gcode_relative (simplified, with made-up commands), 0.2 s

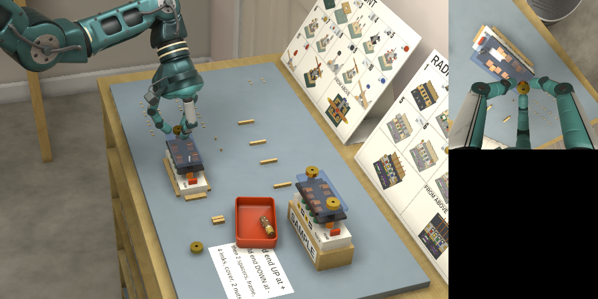R 546 -90 939, 0 0 -100, 22 98 0, 27, tips 0 -22 152, 19 11 152, -18 10 152. Base. Camera -174 -954 1737, 56 57 -61, 72 -69 2

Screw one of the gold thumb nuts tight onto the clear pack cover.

G91 G1 X0.0 Y0.0 Z0.0 A0.1 B0.1 C23.9 S29.3
M100 (thumb) 0.0 -1.0 0.1
M100 (index) 1.5 1.1 0.1
M100 (middle) -1.4 0.8 0.0
